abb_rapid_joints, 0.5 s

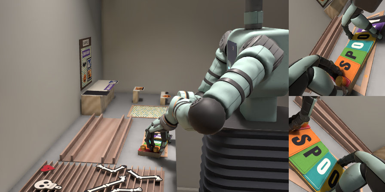R joints 25 15 -59 113 29 -123 115, 358 -21 9, 3 0 -100, 99 -16 2, 81, tips 12 -8 104, 17 86 105, 4 85 106. L joints 46 57 -76 129 37 -72 85, 359 118 31, 0 -1 -100, -87 50 -1, 22, tips 12 -21 105, 20 -55 106, 5 -57 105. Torso joints 281. Base. Camera 317 1202 505, 8 -97 -25, -100 -9 2
T_ROB_R: MoveAbsJ [24.8,14.8,-58.9,113.2,29.3,-122.9,115.4], vmax, fine, tool0;
T_ROB_R: g_MoveTo 80.6;
T_ROB_R: Set_thumb [12.5,-7.8,104.1];
T_ROB_R: Set_index [17.4,85.7,105.3];
T_ROB_R: Set_middle [3.6,85.3,105.7];
T_ROB_L: MoveAbsJ [45.5,56.9,-75.6,129.3,37.3,-71.5,85.1], vmax, fine, tool0;
T_ROB_L: g_MoveTo 22.5;
T_ROB_L: Set_thumb [12.3,-21.2,104.9];
T_ROB_L: Set_index [20.5,-55.5,105.7];
T_ROB_L: Set_middle [5.1,-57.1,105.4];
Set_torso [280.6];
Set_base [0.0,0.0,0.0];

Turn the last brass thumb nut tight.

T_ROB_R: MoveAbsJ [24.9,14.9,-59.1,112.9,29.4,-122.4,115.2], vmax, fine, tool0;
T_ROB_R: g_MoveTo 66.0;
T_ROB_R: Set_thumb [12.4,9.1,107.0];
T_ROB_R: Set_index [17.2,72.7,108.4];
T_ROB_R: Set_middle [3.1,82.5,105.6];
T_ROB_L: MoveAbsJ [51.6,60.9,-80.3,126.5,41.0,-53.4,64.1], vmax, fine, tool0;
T_ROB_L: g_MoveTo 0.6;
T_ROB_L: Set_thumb [13.0,-28.1,103.6];
T_ROB_L: Set_index [19.8,-50.1,104.6];
T_ROB_L: Set_middle [5.1,-52.9,104.6];
Set_base [0.0,0.1,0.0];
